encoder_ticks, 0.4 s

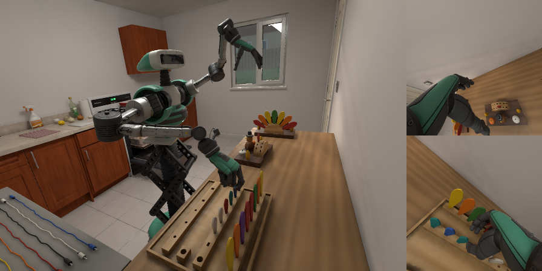R joints 112 99 -118 111 62 -52 38, 438 -479 995, 0 0 -100, 96 -27 0, 27, tips 15 26 124, 23 68 125, 6 67 125, -9 40 66, -21 39 59. L joints 115 3 -57 66 61 -112 54, 490 -40 1394, 0 0 -100, -100 0 0, 96, tips 15 12 123, 21 -106 124, 4 -106 125, -13 -107 122, -28 -104 102. Torso joints 332. Base. Camera 512 -1071 1402, -25 91 -33, 97 23 -8
3322,3170,705,3313,2756,1461,2480,27,15,26,124,23,68,125,6,67,125,-9,40,66,-21,39,59,3352,2077,1403,2803,2747,775,2660,96,15,12,123,21,-106,124,4,-106,125,-13,-107,122,-28,-104,102,332,0,0,2048

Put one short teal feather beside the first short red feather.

3285,3147,673,3290,2726,1534,2507,13,15,34,124,23,62,125,6,60,125,-10,40,66,-21,39,59,3351,2077,1404,2803,2747,775,2660,96,15,12,123,21,-106,124,4,-106,125,-13,-107,122,-28,-104,102,332,0,0,2048
